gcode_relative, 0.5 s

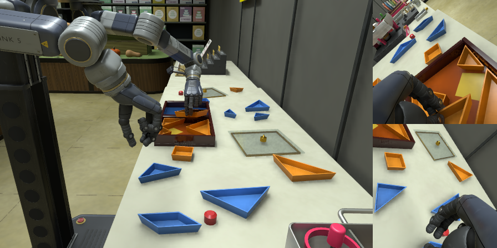R 373 -398 195, -7 -4 -100, 82 57 -8, 13, tips 15 33 124, 23 61 125, 6 61 125, -10 41 66, -21 39 60. L 487 137 79, 0 -10 -100, 1 99 -10, 0, tips 15 -41 124, 25 -52 126, 7 -53 125, -10 -42 56, -22 -42 51. Base. Camera 482 -941 445, -1 93 -36, 100 1 1

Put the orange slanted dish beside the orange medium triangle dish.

T1 G91 G1 X0.0 Y0.0 Z0.0 A0.0 B0.0 C0.0 S13.9
T2 G91 G1 X0.2 Y-0.9 Z-20.9 A2.5 B0.2 C4.1 S0.0
